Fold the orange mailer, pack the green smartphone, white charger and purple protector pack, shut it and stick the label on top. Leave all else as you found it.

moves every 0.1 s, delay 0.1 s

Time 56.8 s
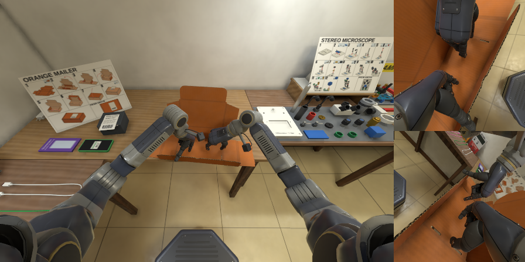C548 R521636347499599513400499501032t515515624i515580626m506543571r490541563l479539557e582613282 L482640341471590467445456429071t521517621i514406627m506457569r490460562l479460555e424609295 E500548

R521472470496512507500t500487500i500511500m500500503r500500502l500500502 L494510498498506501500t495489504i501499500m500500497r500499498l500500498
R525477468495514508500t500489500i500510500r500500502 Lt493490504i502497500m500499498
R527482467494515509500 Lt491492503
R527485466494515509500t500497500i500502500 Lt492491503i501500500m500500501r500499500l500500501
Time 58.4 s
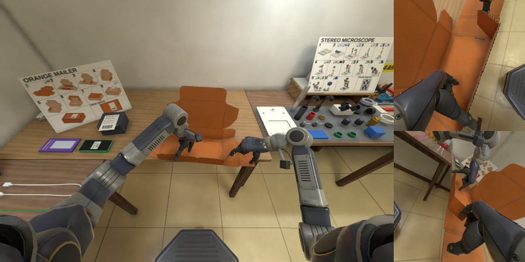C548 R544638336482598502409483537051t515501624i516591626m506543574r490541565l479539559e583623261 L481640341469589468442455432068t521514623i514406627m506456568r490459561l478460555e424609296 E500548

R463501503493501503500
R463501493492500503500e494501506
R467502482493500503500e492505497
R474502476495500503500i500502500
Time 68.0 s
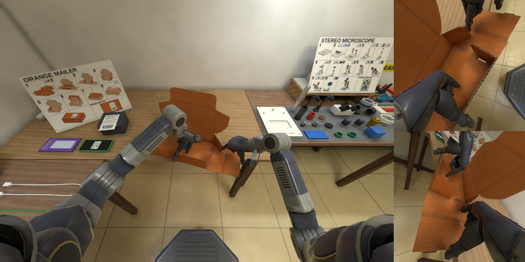C548 R539644339498600506425495566070t515489623i515605624m506543574r490541566l478539560e577628255 L480641341469590468442456432058t516510623i514419629m507456573r491460565l479461559e424609295 E500548

R488498496512497492500
R486497494514497491500
R486497495514496491500i501500500
R484498498512493491500
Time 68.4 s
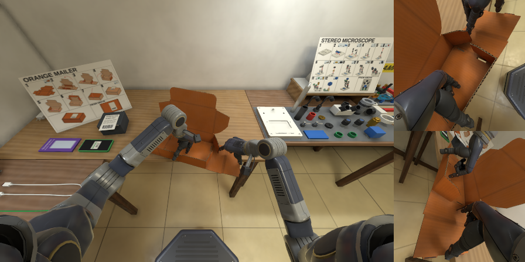C548 R534643338510596525421492561070t515489623i515604624m506543574r490541566l478539560e569632247 L481641341469590468442456432058t516510623i514418629m507456573r491460565l479461559e424609295 E500548

R482499502511491491500
R480500505509490491500
R480500507508491491500
R480501511508492491500e512495516
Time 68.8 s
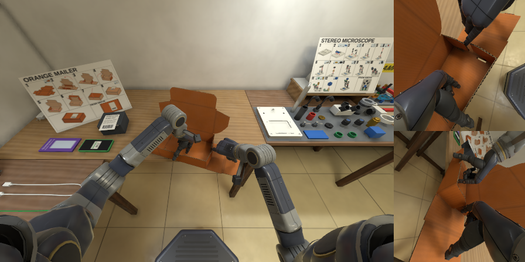C548 R526642341519589540413496549070t515489623i515603624m506543574r490541566l478539560e568632248 L481641341469590468442456432058t516510623i514418629m507456573r491460565l479461559e424609295 E500548

R479503515507494492500
R482503520507495494500i500502499
R486503523508496496500
R492503524507497497500i500503499
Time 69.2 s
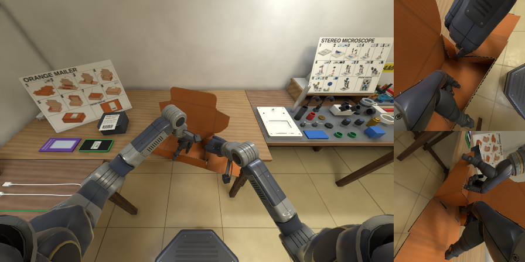C548 R519643348524583550410501543069t515489623i516603624m506543574r490541566l478539560e573629258 L481641341469590468442456432058t516510623i514418629m507456573r491460565l479461559e424609295 E500548

R495503524506498498500
R498501516
R502499502500499501500i499500500
R510494481495500505500i499498500
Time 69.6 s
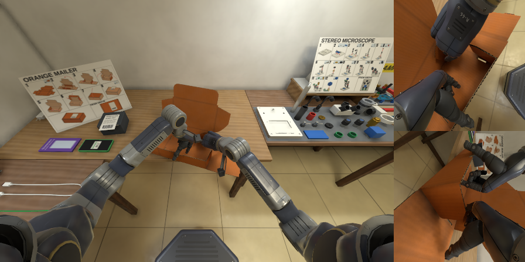C548 R517644356524579556408500540071t515489623i516606623m506543574r490541566l478539560e574627262 L481641341469590468442456432058t516510623i514418629m507456573r491460565l479461559e424609295 E500548

R519488465491501509500t500503501i499489503
R530483466492500511500t500511501i500489502
R536482475495500510500t500511501i500491501
R525489487498500506500t500504500
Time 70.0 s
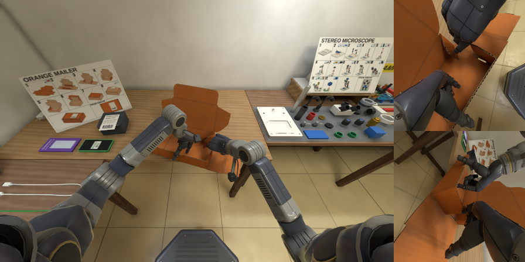C548 R528637343512587548409490541056t515498625i515594626m506543574r490541566l478539560e572631248 L481641341469590468442456432058t516510623i514418629m507456573r491460565l479461559e424609295 E500548

Rt500503500i500498500
R501500499t500503500i500496500
Rt500512501i500488501m500500498r500500498l501500498
Rt500501500i500498500m500501500r500499500l501500500
